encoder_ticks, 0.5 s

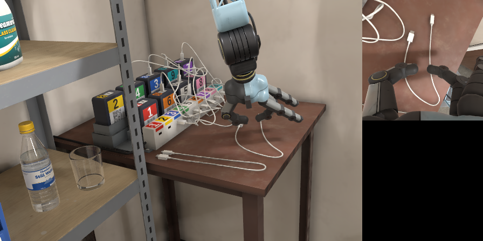R joints 6 72 0 122 57 -32 100, 480 -174 52, 2 -45 -89, -94 -31 14, 19, tips 0 -22 158, 30 125 157, 0 20 160, -30 125 157. Torso joints 820. Base. Camera 191 822 484, 43 -82 -37, -90 -43 -9
2120,2862,2043,3442,2695,1688,3184,19,0,-22,158,30,125,157,0,20,160,-30,125,157,820,0,0,2048

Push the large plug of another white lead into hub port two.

2170,2889,2022,3395,2532,1679,3136,27,0,-26,158,30,125,157,0,24,160,-30,125,157,820,0,0,2048
